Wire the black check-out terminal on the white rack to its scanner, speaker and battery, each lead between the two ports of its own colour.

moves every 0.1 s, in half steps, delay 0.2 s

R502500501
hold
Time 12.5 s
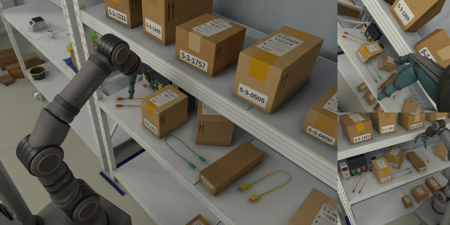C541 R480637439500600500557500582081t513490603i520589604m505590605e424636371

Ri501500500
Rm501500500
Ri502500500m502500500
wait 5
R502506501
R502518501e500518500
R502530501e502532501
R502534501e503538503
R502522501e501526502
R502510501
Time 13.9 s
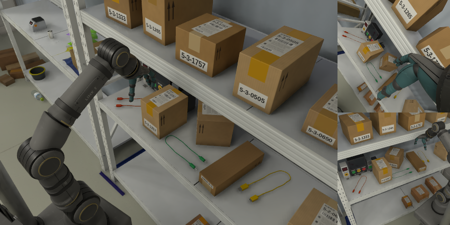C541 R480640439500600500557500582081t513490603i520589604m505590605e423639371

hold
hold
R509526504500490500500t500503501i500494501m500496500
R516554508500478500500t500509501i500488501m500491500
R526586513499466502500t500511501i500486501m500488500
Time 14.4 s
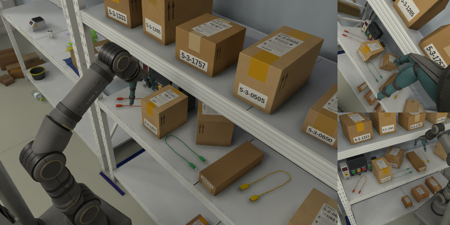C541 R480643439500600500556500583081t513490603i520587605m505589605e423642371

R529604516499458502500t500512500i500488500m500488500
R532618519499452502500t500511500i500496500m500489500
R534624519499450502500t500504500i500496500m500495500
R538626520499448502500t500502500i500500499m500499500
R539626523500446500500t500510500i500494500m500496500
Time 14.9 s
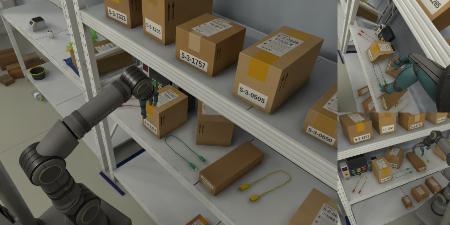C541 R486666442499600499527501596054t513506605i520573606m505573605e425642369

R543624526502442501500t500502500i500499500m500498500
R546622529502440501500t500508499i500495500m500495499
R551616532499438502500t500497500i500502500m501500500
R556608538500436500500m500501500
R564588548500436500500t500496500
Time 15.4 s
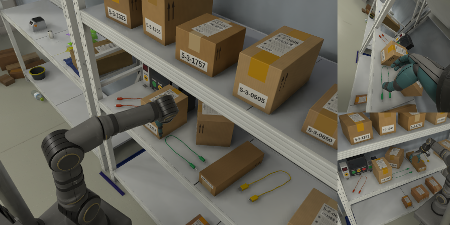C541 R494691447498600499487500599044t513512604i520568605m505569605e434641378

R571568558500436500500i500501500
R577544568499438502500
R580524573499440502500
R573512569501450502500
R559506557502460501500
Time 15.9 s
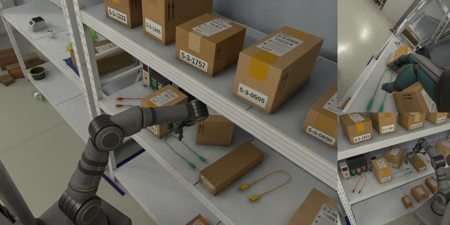C541 R510707459498600497442501581050t513508604i520571605m505571605e456651404

R538504535502474501500
R520502518500486500500
hold
hold
hold
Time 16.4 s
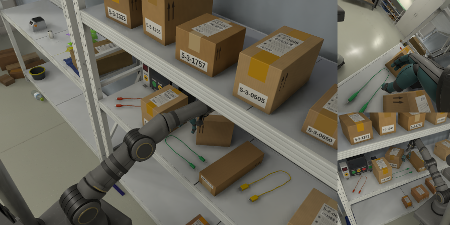C541 R520708469497600497424500565050t513508604i520571605m505571605e478676415

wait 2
R500498500
B503504498
B508511495
B514520491
B520528487
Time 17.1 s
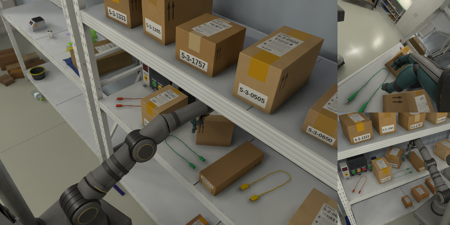C541 R520708469497600497424500565050t513508604i520571605m505571605e478677415

B526535483
B531541481
B534547478
B537551476
B540554474
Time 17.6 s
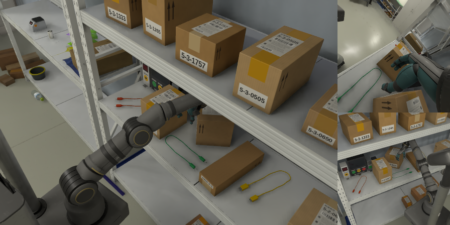C541 R519708484497600497428500569050t513508604i520571605m505571605e475677430

B542556474
B542556473
B540555474
B538552475
B536549477
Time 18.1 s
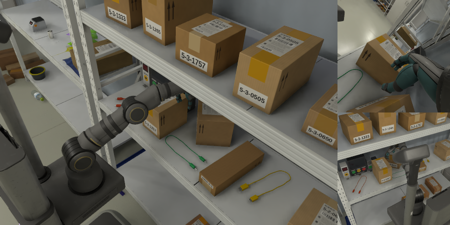C541 R518708509497600498435500576050t513508604i520571605m505571605e470677459

B532544479
B527538482
B522530486
B517522490
B511514493
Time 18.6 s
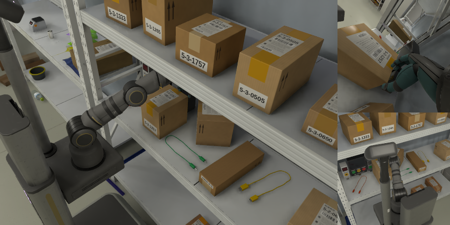C541 R520708529497600498441500581050t513508604i520571605m505571605e467677484

hold
hold
hold
hold
hold
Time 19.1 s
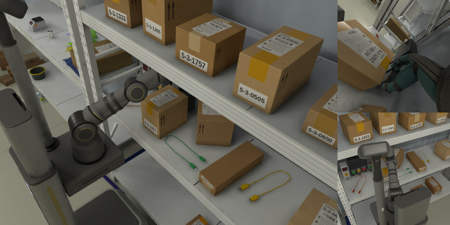C541 R521708533497600498442500582050t513508604i520571605m505571605e467677491

hold
hold
R499510512497498503500
R496522522494496507500e530578504
R493538525494496509500e531576508
R494548521496498507500e518552509
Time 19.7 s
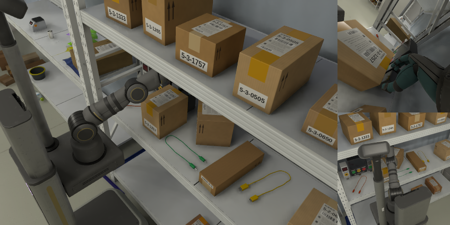C541 R521709534496600497442500581050t513508604i520571605m505571605e468678491

R498554514e498506514
R500558508499500502500e487474517
R499554502e481458516
R497548497500500500500e480462513
R489534493e479460509
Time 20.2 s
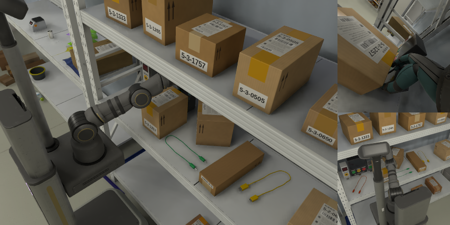C541 R520722538491599494441500580050t513508604i520571605m505571605e469685494

R482518491
R474506489
R470502488
R475504493497500503500
R484510498494500507500
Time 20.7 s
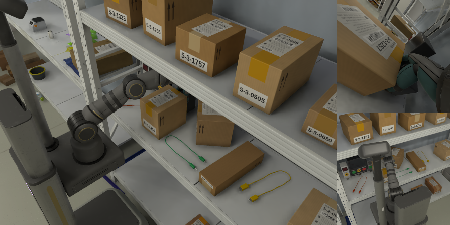C541 R516726536491599494440500580050t512508604i520571605m505571605e465677495

R495526503494500507500
R501542502497500505500
R500550500
R495546497t500501500
R483532493500500500500
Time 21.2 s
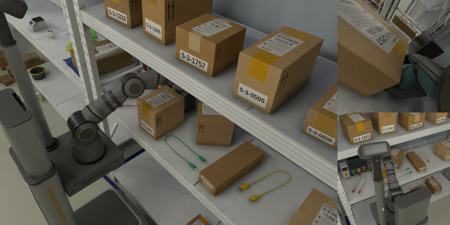C541 R514732536488599491440500580051t513508604i520571605m505571605e464676496

R472516488
R462506486
R458502487
R456500488
R454500488
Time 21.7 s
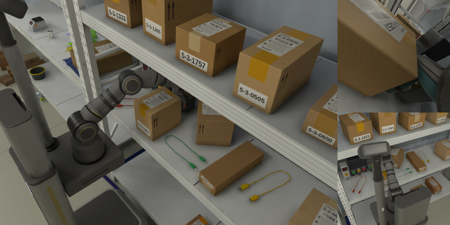C541 R508737534487599491440500580050t513508604i520571605m505571605e460670497

R454498488
R454498488e463464499
R454498488
R454500488
R454500488
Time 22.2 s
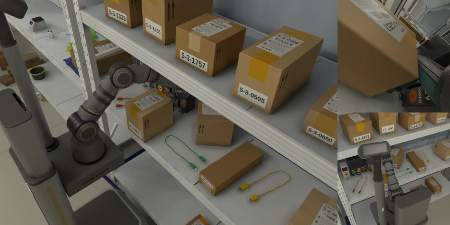C541 R498737532487599491440500580050t512508604i520571605m505571605e454663496

R456498488t501500501
R463498490
R474496497
R491496504
R504494509
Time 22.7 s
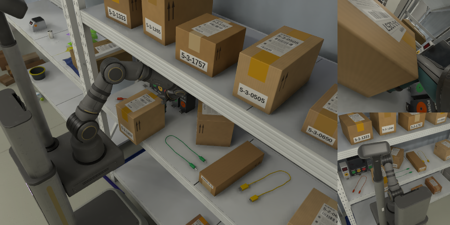C541 R488737530487599491440500580050t513508605i520571605m505571605e446656494

R508494508
Rt500500499
R504498501
hold
hold
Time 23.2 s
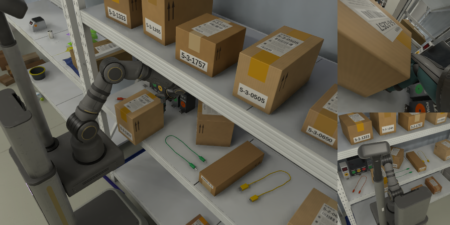C541 R489736531487599491440500580050t513508605i520571605m505571605e446656494

hold
R498484516506494491500t499506500i500495500m500495500
R495470534515488483500
R490456553523478477500i500495500m500495500
R486452562526470474500t500504500i500495500m500495500
R481456565523462475500t500504500i500495500m500495500
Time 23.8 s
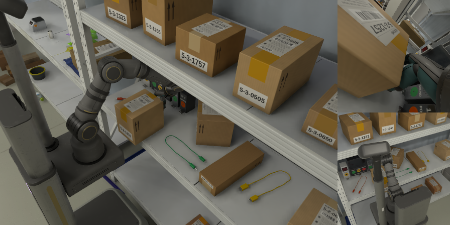C541 R489733535494600496437499578042t513513604i520567605m505567605e445655493

R473464563520456480500i500498500m500498500
R464478557513448489500t501517497i499492499m500493498
R458488551507442496500t500502500i500498500m500499500
R452496547502438499500t501512497i500493498m500493498
R450500547500438500500t500493501i501503500m500502501
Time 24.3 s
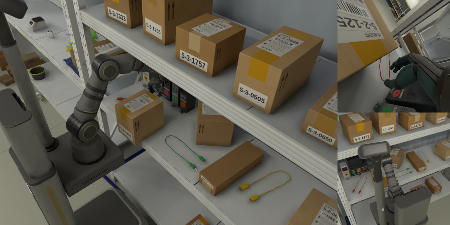C541 R484725549507599511415500553024t513523604i519559605m505560604e441653494

R451500545499438502500
R449502542501438502500
R449506538503438503500
R446512533503438503500e497530543
R445516527503438505500e493530542
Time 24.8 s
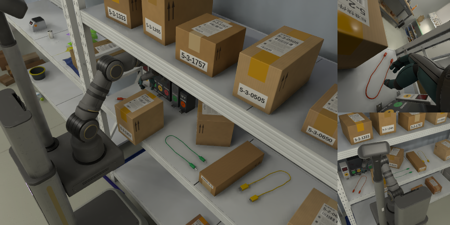C541 R472725559501599514400500507030t513518604i520561605m505561605e443658502

R442520522504438507500
R443522518506440510500
R443522518506440510500
R443522518506438510500
R443522518504438509500e501534527
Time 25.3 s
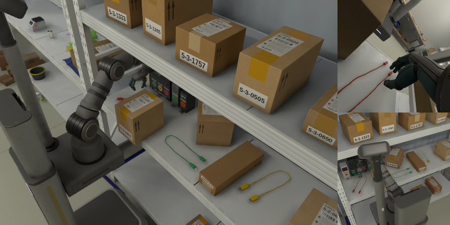C541 R459729565489598515408496460031t513517604i520561605m505561605e442665510

R443524518504438509500e504536524
R443524518506440510500e506536522
R443522518506440510500e500538525
R443522518506440508500e499540527
R448524517506442508500e503546528
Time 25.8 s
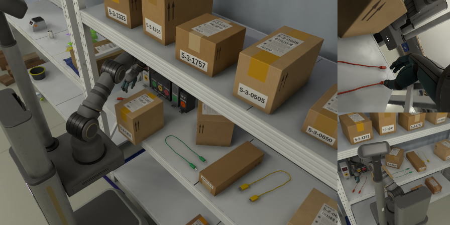C541 R444735570474596509442492419031t513517604i520561605m505561605e442674518

R454526517504448507500e511554521
R465524514504460507500e514552518
R479522511503472505500e511546511
R488516505e507528506
R494510500e506512502
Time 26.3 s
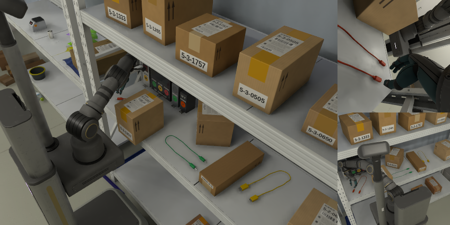C541 R435741573467594501475493403031t513517604i520561605m505561605e444685522

R495506497
hold
hold
hold
hold
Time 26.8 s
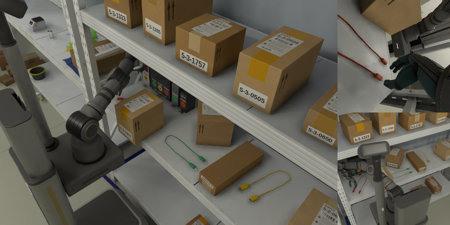C541 R433742573467594501477493403031t513517604i520561605m505561605e444686523

hold
hold
R502498499
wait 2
R501514498500498500500t500502500m500499500
R499532496t500509499i499497500m500496499
R499548496t500503500i500499500m500499500e509524504
R501550496500498500500t500499500e511530505
R501540498
R501528498
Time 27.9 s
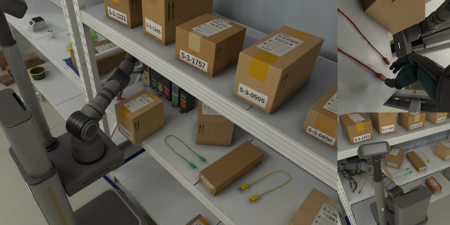C541 R433747573467594500478493403024t513522604i520560605m505559605e445688523

R500514500
R500508500
hold
hold
R501500498t500503500i500496500m500495500
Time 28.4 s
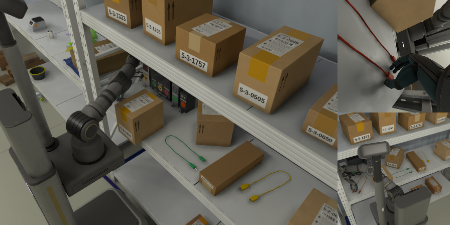C541 R433753573467594500479493402028t513520604i520560605m505560605e446692524

hold
Ri500496500m500495500
Rt500503500i500496500m500495500
Rt500503500i500496500m500495500
Rt500503500i500496500m500495500
Rt500503500i500496500m500495500
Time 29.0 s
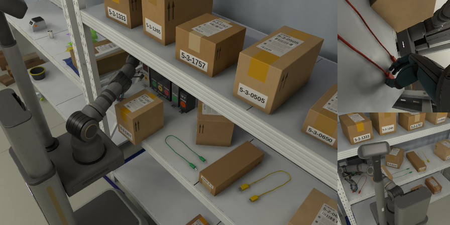C541 R433753573467594500479493402019t512522604i520555605m505553605e446692523

Rt500503500i500495500m500495500
Rt500499500i500495500m500499500
Ri500495500m500501499
Ri500494500
Ri500494500
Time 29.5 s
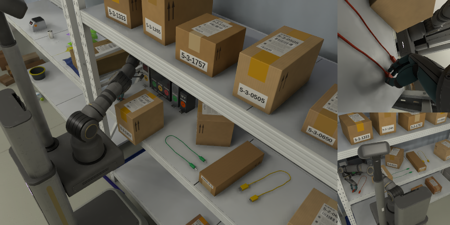C541 R433753573467594500479493402013t513524604i520550606m505549606e446692523

Ri500493499
Rt500504500i499497499m500498500
Rt501512497i498495497m500495498
Rt502519494i498493496m500492496
R502494501t502519494i498491496m499492496
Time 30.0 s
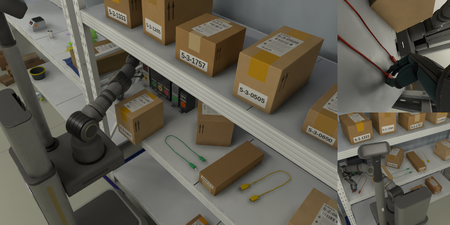C541 R433753573467594500479493403011t512524604i520545606m505549605e446692523

R504480499502504501500i498490496m499492497
R512462495502510501500t502514496i498492497m499493498
R523446490502520499500t502512496i498493497m500495498
R540436484503532497500i498493498
R553432479503546497500
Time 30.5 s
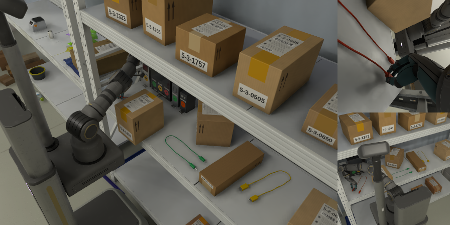C541 R435748573467594503474494404008t513526604i520545605m505548605e448688521

R562430475505554497500
R567430472505560497500
R570436471505562497500
R574446470503562497500
R578458471503562497500
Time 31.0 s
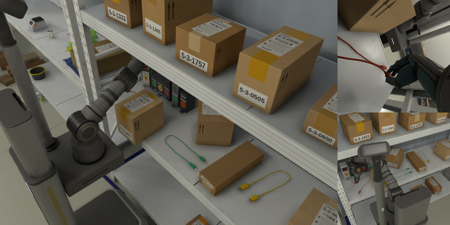C541 R447734568473595517441498419008t513526604i520545606m505548605e455678510

R580472470501562498500
R583484466500562500500
R585492467500562500500
R587496467500562500500
R587498467500562500500
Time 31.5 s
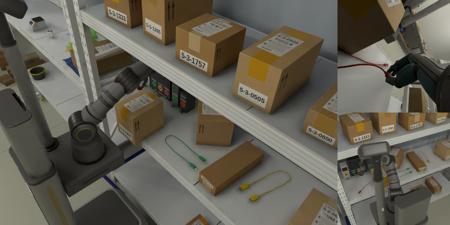C541 R465727562486595528410500456008t513526604i520545606m505548605e460669495

R585498467500564500500
R581502468500564500500
R575508468501562498500
R566516468502562499500
R558522470502562499500
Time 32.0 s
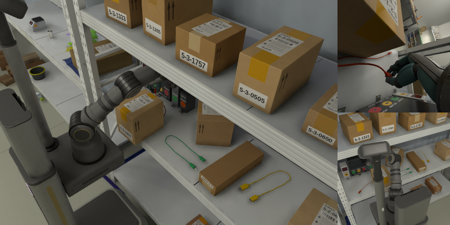C541 R486727554502595531400500508008t513526604i520545606m505548605e462665482

R551526470502562499500t500512497i498493497
R547528471502562499500
R547530471502564499500
R547530471502564499500
R547532471502562499500
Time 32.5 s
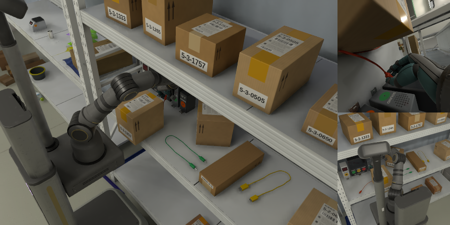C541 R498733547518594528416500554009t512525604i520545605m505548605e460661473

R544530474502558499500
R541530478501554498500
R537526485500546500500
R531522492500534500500t502513496i499495498
R523516500502522501500
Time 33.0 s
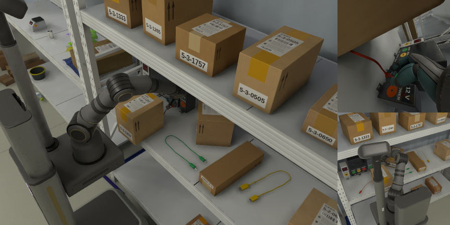C541 R507739542528594519444500583009t512525604i520545605m505548605e458658469

R511510505
R505506505501504498500
R503502505
hold
hold
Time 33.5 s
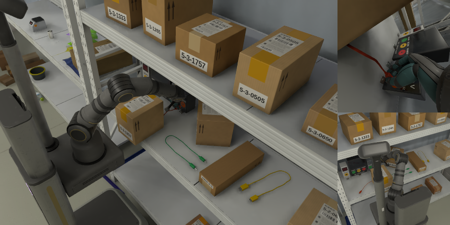C541 R511742542531594516456499590008t512526604i521545605m505548605e458659469

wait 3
R499500502
hold
hold
R500500500
hold
hold
R501500502500498500500
R502500507502494499500
R506500510503494497500
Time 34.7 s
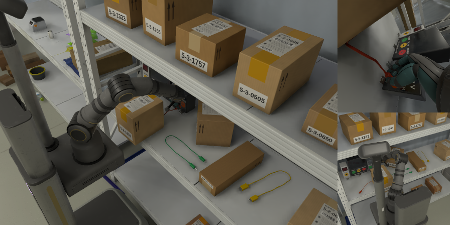C541 R511742542531594516456500590008t512526604i521545605m505548605e459659469

R508500510503494497500
R508500508
R508500508
R509498506
R507498506
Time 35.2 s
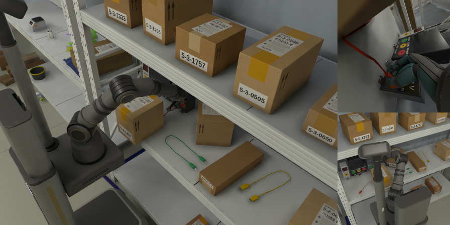C541 R512743544532593518452499588008t512526604i521545605m505548605e460661469

hold
Rt502513496m499493497
Rt502515495i498493497
Rt502517494i497492497m499492496
Rt502518494
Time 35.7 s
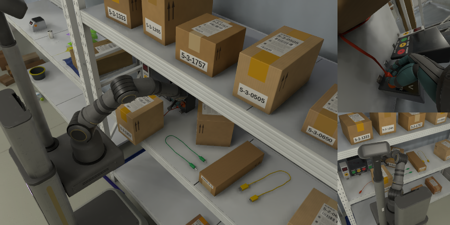C541 R513742545532593518452499588008t513526604i521546606m505548605e461661470

R504500501t502522492i497489496m500490495
R508500500500492500500t504532484i496482491m500484491
R512502501500486500500t504534481i496480490m499483490
R516502502500486500500t504536480i495479489m499481489
R517502505m500482490
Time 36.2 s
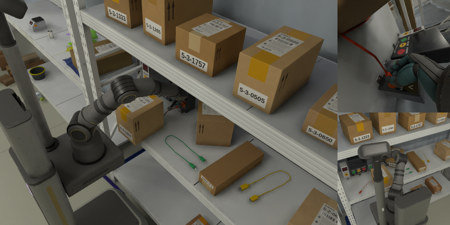C541 R513742545531593519450499586007t514527604i520546606m504548604e462663470

R519502507
R521502508
R523502508
R525502509
R525504507
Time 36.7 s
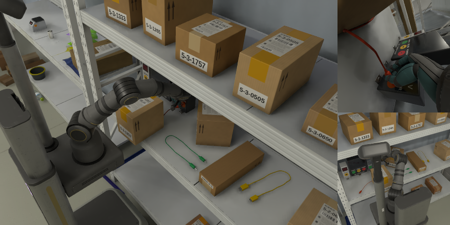C541 R514742546529593521445499584006t516528604i521547606m505547604e463664471

hold
hold
R523504498
R525504492
R528504489
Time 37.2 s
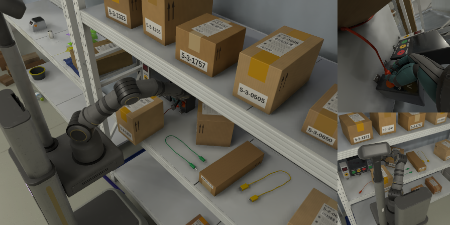C541 R514742547529594521445499583006t517529604i521548606m505547605e464665472

R528504489
R527504491
hold
hold
hold
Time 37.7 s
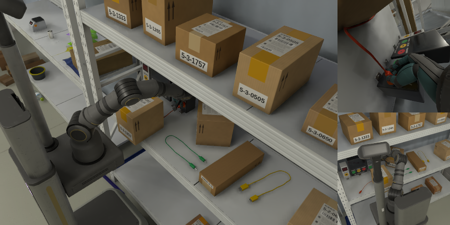C541 R516742545529593521444498583007t513530603i521547606m506551606e464665471

R514504495
R510502494
R504502493
R500500494
hold
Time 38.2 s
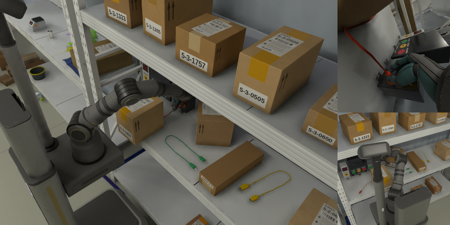C541 R515742545529593521445499583006t512530603i521547606m506551606e464665471

hold
hold
Rt505526488i496483493m499483492
R503498495t502510497i499494498m500494498
R503496495t500499500i501500500m499500500
R503494495t501499500i503501500m498502500
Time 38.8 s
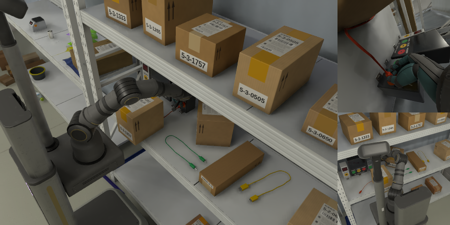C541 R515742545530593521445499584007t511530603i519547606m507551606e463664470

R498486493t500498499i501501499m499501499
R490476491500498500500t500498500i500501499m499501499
R477464494498490501500t500495500i500505499m499504499
R463456500498480501500t501489501i500513498m499509499
R445456512498466501500t502491501i500511499
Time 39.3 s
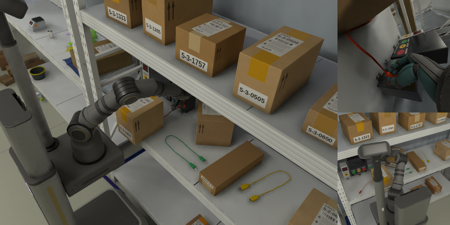C541 R514740544530593521445499584012t511528603i520551606m506554606e462663470

R432458521497454503500i500507500m500504500
R424462529495446503500
R421464531495440503500
R421470533495438503500i500499500
R424478529495438503500
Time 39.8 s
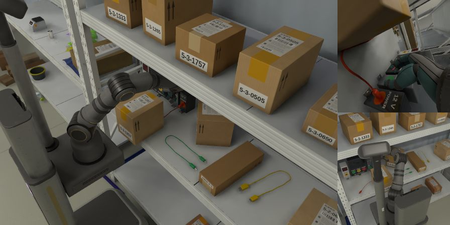C541 R500730548522594526422500563032t512518604i520562605m505562605e458659472

R427488526497438503500
R432494521498438501500
R435500520499438502500
R437502519500438500500
R439504519500438500500
